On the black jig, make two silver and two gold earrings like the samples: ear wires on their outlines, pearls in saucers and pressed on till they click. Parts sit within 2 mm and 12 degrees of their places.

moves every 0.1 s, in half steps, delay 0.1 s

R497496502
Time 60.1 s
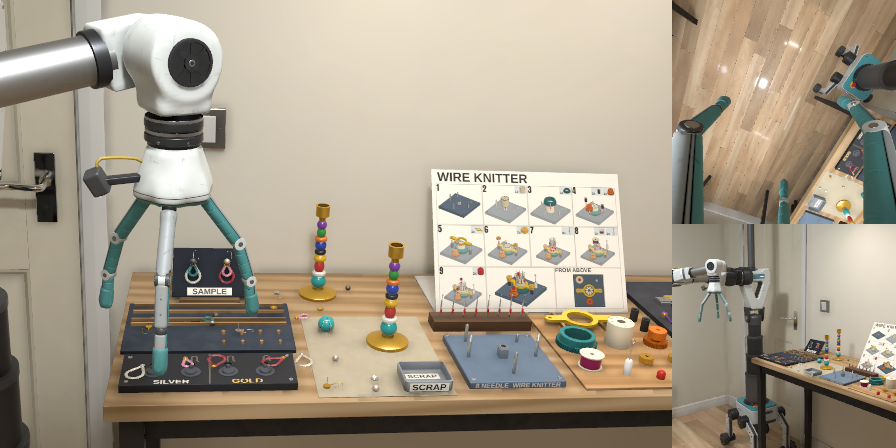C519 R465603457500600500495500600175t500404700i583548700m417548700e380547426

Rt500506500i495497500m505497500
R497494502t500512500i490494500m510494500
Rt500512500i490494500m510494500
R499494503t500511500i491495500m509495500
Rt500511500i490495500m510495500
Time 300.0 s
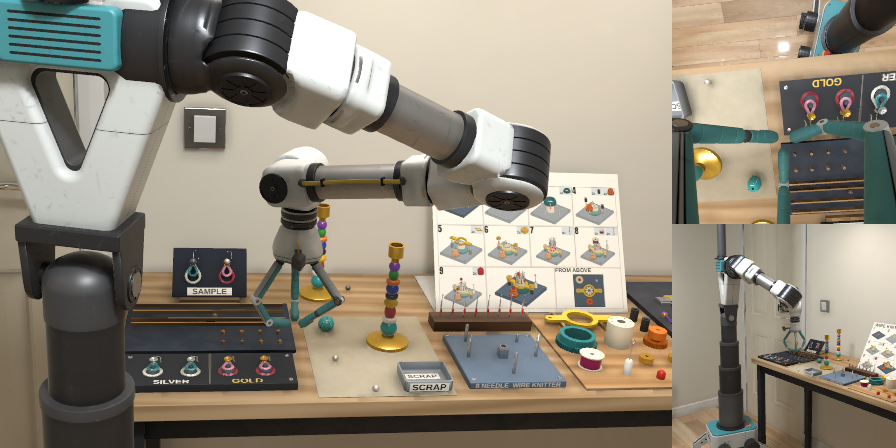C519 R496663570501600499410501544017t500485667i513508668m487507667e564568516

hold
R503496501500500500500
hold
R499498498
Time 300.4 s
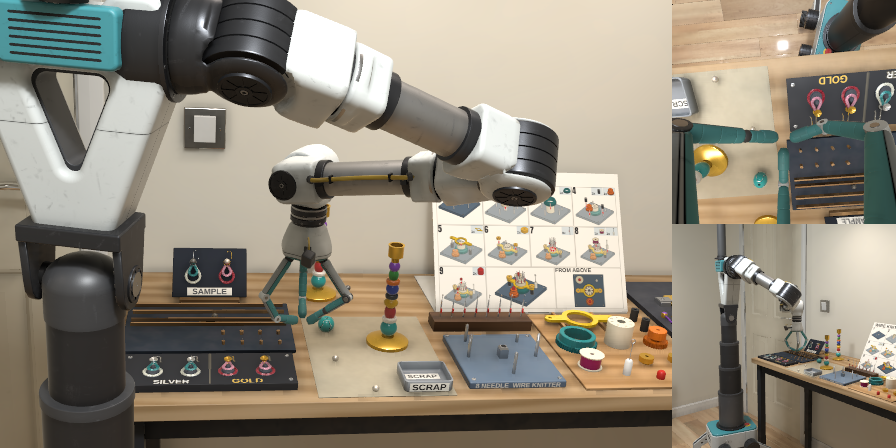C519 R498663571500600500410500544017t500485667i513508668m487507667e566566514

hold
Rt500496504i503502504m498502504
Rt500479519i517510519m484510519
Rt500450531i542524531m458525532
Rt500434526i553530526m447530527
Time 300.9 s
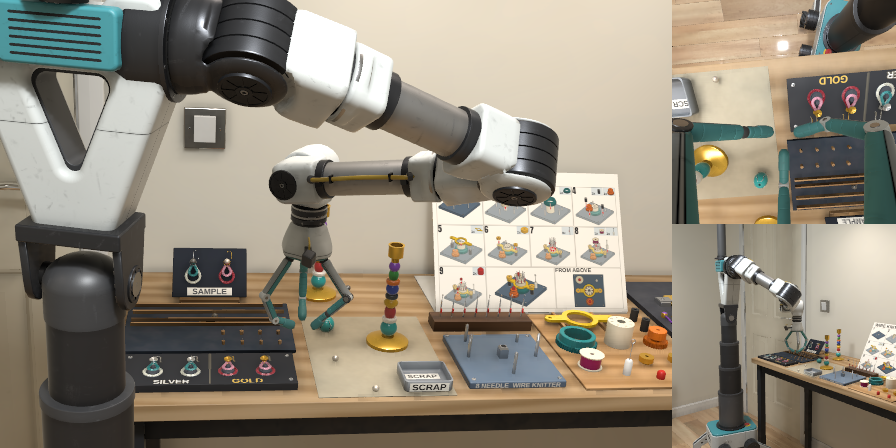C519 R499663571500600500410500544044t500470682i524514681m476514681e566566514

Rt500446511i544525512m456526512
Ri529517500m471517500
Rt500490498m486508498
Rt500497499i506504499
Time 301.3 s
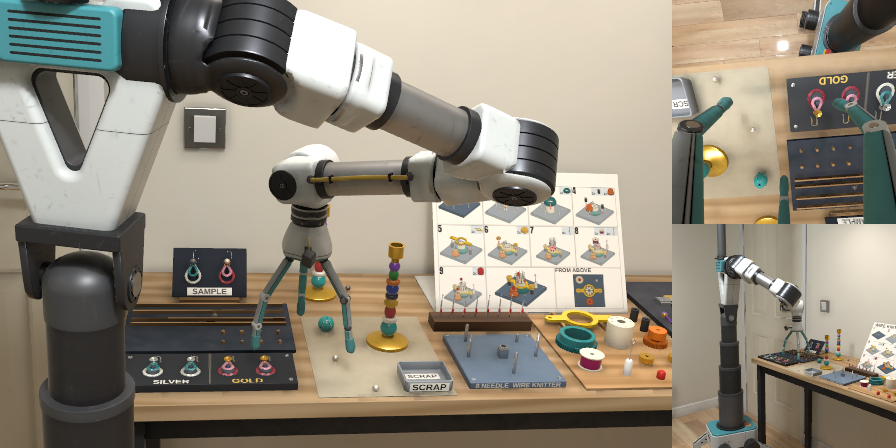C519 R499663571500600500410500544175t500405700i582547700m418548700e566566514

hold
R497490499
R497480499
R497472499t500506500i495497500m505497500
R499472498t500512500i490494500m510494500
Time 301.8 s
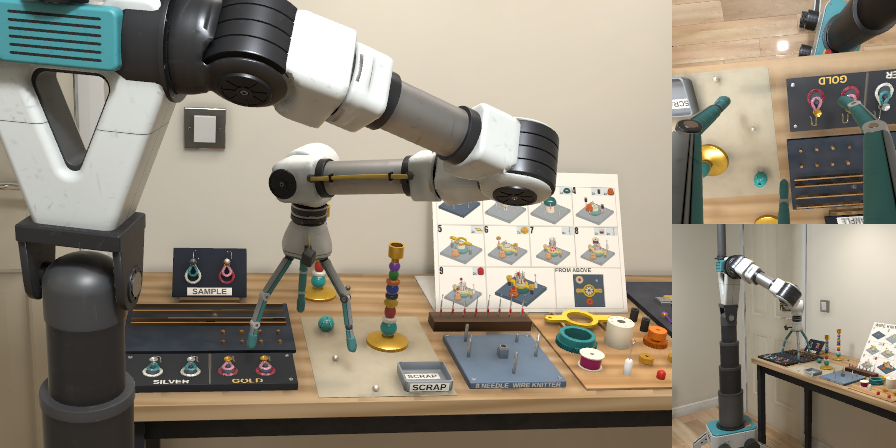C519 R498662571500600500410500544175t500404699i583548700m417548699e566566514

R499478498t500512500i490494500m510494500
R502486499t500512500i491494500m510494500
R504494500t500512500i490494500m510494500
R507498503t500512500i490494500m510494500
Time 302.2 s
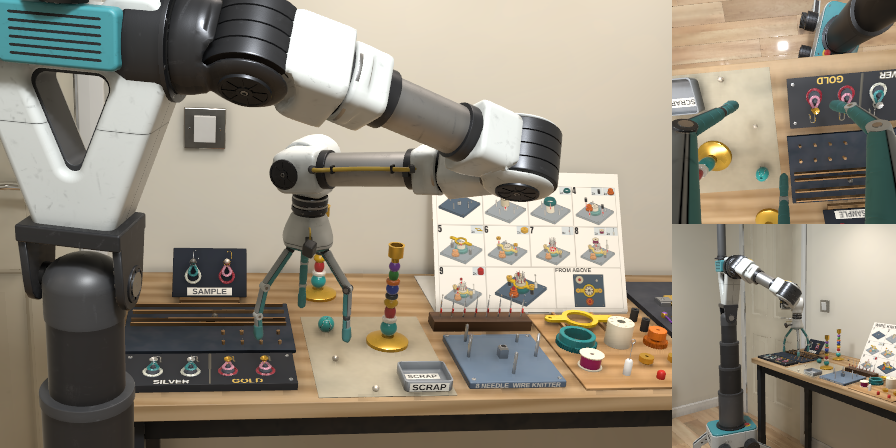C519 R499658571500600500410500544151t500418699i571541700m429541700e567564514

R508502502t500512500i490495500m510494500
R508502502t500512500i490495500m510494500
R508504502t500512500i490494500m510494500
R508504502t500512500i490494500m510494500
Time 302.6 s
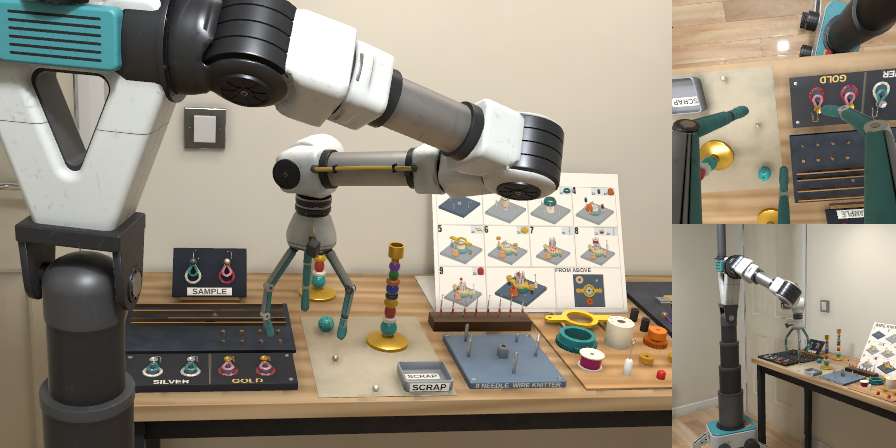C519 R500659572500600500410500544120t500435699i558534700m442533700e567564514

R508504502t500512500i490494500m510494500
R508504502t500512500i490494500m510494500
R508504502t500512500i490494500m510494500
R508504502t500512500i490494500m511494500
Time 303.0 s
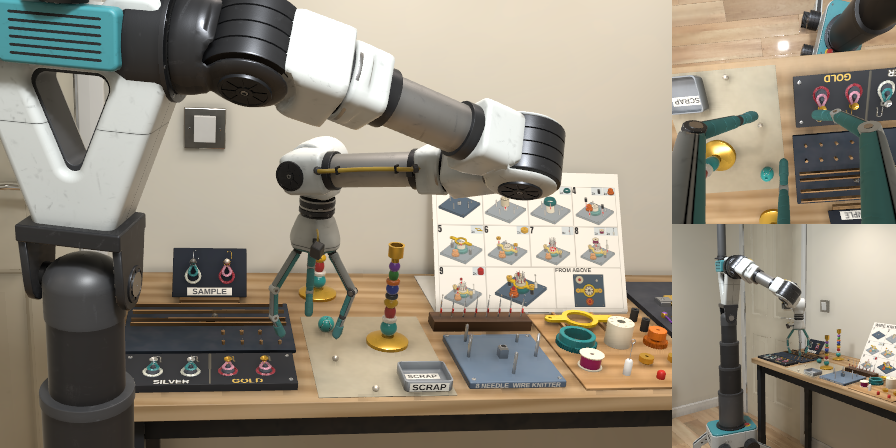C519 R502659572500600500410500544090t500451699i546526700m455526700e567563513

R508502502t500512500i490494500m511494500
R508502502t500512500i489494500m511494500
R508502502t500512500i489494500m511494500
R508504502t500512500i489494500m511494500
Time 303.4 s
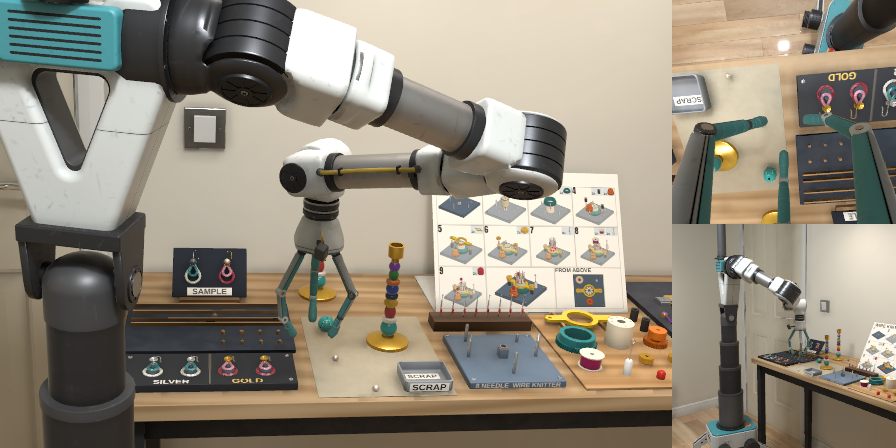C519 R504660573500600500410500544059t500467700i533519700m468518700e568563513

R508504502t500512500i489494500m511494500
R508504502t500506500i489494500m511494500
R508504502t500505500i495497500m505497500
R508504502t500503500i495497500m504497500
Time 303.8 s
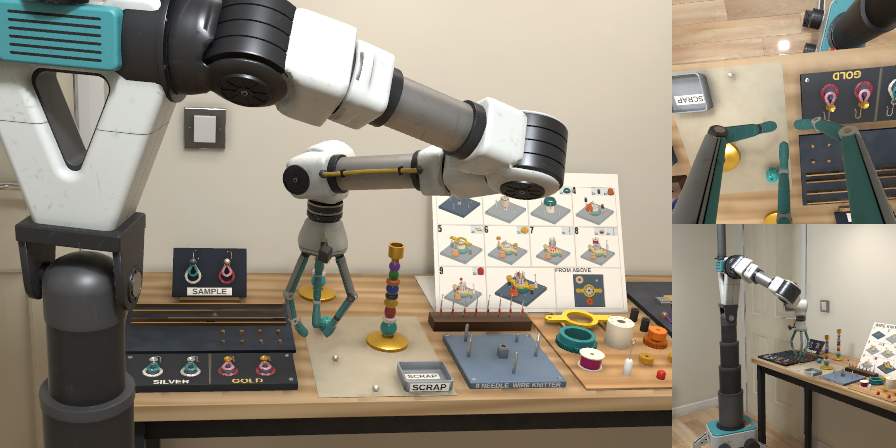C519 R505661573500600500410500544028t500481699i519511700m482510700e568563512

R508504502t500503499i496497499m504498499
R508502502t500504499i494496498m506497498
R508502502t500501500i498499500m502499500
R508502502t500503500i496498499m503498499
